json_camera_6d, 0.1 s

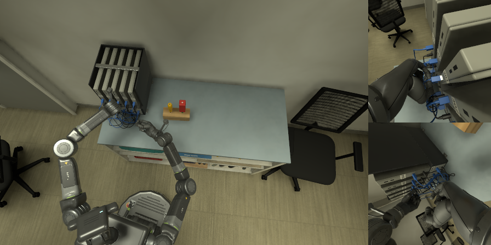R -298 -4 1213, -94 -31 -16, -7 -29 96, 12, tips 17 28 107, 17 66 108, 6 43 74, -10 40 66, -22 39 59. L -429 -104 1289, 30 -12 95, 94 -13 -32, 0, tips 17 -39 105, 21 -54 108, 6 -45 62, -10 -43 55, -22 -42 51. Base. Camera 1354, 1 -36 -93
{"right": {"position": [-0.298, -0.004, 1.213], "rotation": [0.338, -0.907, -0.250, -0.067, -0.289, 0.955], "gripper": 0.012, "thumb": [0.017, 0.028, 0.107], "index": [0.017, 0.066, 0.108], "middle": [0.006, 0.043, 0.074], "ring": [-0.010, 0.040, 0.066], "little": [-0.022, 0.039, 0.059]}, "left": {"position": [-0.429, -0.104, 1.289], "rotation": [-0.159, -0.985, -0.069, 0.940, -0.130, -0.316], "gripper": 0.000, "thumb": [0.017, -0.039, 0.105], "index": [0.021, -0.054, 0.108], "middle": [0.006, -0.045, 0.062], "ring": [-0.010, -0.043, 0.055], "little": [-0.022, -0.042, 0.051]}, "base": [0.000, 0.000, 0.000]}

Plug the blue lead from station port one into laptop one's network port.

{"right": {"position": [-0.297, -0.004, 1.214], "rotation": [0.339, -0.907, -0.249, -0.068, -0.288, 0.955], "gripper": 0.012, "thumb": [0.017, 0.027, 0.106], "index": [0.018, 0.067, 0.107], "middle": [0.006, 0.043, 0.075], "ring": [-0.010, 0.040, 0.065], "little": [-0.021, 0.039, 0.059]}, "left": {"position": [-0.427, -0.108, 1.288], "rotation": [-0.155, -0.985, -0.073, 0.940, -0.125, -0.317], "gripper": 0.001, "thumb": [0.019, -0.050, 0.100], "index": [0.021, -0.043, 0.102], "middle": [0.006, -0.045, 0.062], "ring": [-0.010, -0.044, 0.055], "little": [-0.021, -0.042, 0.051]}, "base": [0.000, 0.000, 0.000]}
